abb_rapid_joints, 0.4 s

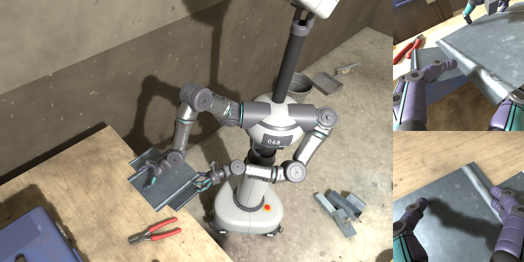R joints 157 30 -32 117 58 38 46, 269 -499 16, 21 -75 -63, -94 -33 8, 65, tips 0 -38 96, 8 38 97, -8 39 96. L joints 54 -22 95 75 -11 29 -52, 269 -307 10, 39 -92 -8, -85 -32 -42, 45, tips 0 31 95, 8 -7 93, -8 -43 94. Torso joints 198. Camera 809 -272 945, -65 -3 -76, -6 100 1
T_ROB_R: MoveAbsJ [156.7,29.8,-31.7,117.0,58.1,38.5,45.9], vmax, fine, tool0;
T_ROB_R: g_MoveTo 65.4;
T_ROB_R: Set_thumb [0.0,-38.2,95.5];
T_ROB_R: Set_index [7.6,37.7,96.8];
T_ROB_R: Set_middle [-7.6,39.2,96.0];
T_ROB_L: MoveAbsJ [54.2,-22.0,95.3,75.2,-11.1,28.8,-52.0], vmax, fine, tool0;
T_ROB_L: g_MoveTo 44.6;
T_ROB_L: Set_thumb [0.0,31.0,95.1];
T_ROB_L: Set_index [7.6,-6.9,92.7];
T_ROB_L: Set_middle [-7.6,-43.0,94.2];
Set_torso [198.1];

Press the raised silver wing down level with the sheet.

T_ROB_R: MoveAbsJ [155.6,31.2,-31.6,115.8,57.3,38.0,46.0], vmax, fine, tool0;
T_ROB_R: g_MoveTo 67.7;
T_ROB_R: Set_thumb [0.0,-41.1,96.0];
T_ROB_R: Set_index [7.6,38.0,96.7];
T_ROB_R: Set_middle [-7.6,36.8,98.0];
T_ROB_L: MoveAbsJ [50.1,-21.9,98.0,72.6,-11.1,24.4,-38.2], vmax, fine, tool0;
T_ROB_L: g_MoveTo 38.6;
T_ROB_L: Set_thumb [0.0,24.0,95.4];
T_ROB_L: Set_index [7.6,-23.8,96.3];
T_ROB_L: Set_middle [-7.6,-25.7,96.2];
